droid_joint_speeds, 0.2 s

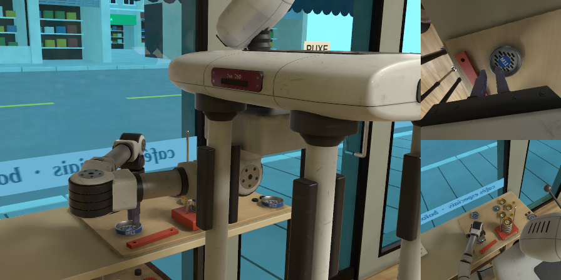R joints -90 90 85 135 87 94 45, 555 131 71, 0 0 -100, 100 0 0, 20. Torso joints 690. Base. Camera -591 682 583, 79 -57 -21, -58 -81 1

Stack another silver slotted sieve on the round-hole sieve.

[-0.03, -0.09, 0.21, 0.02, 0.20, -0.09, 0.01, 0.82, 0.000, 0.000, 0.000, 0.00]
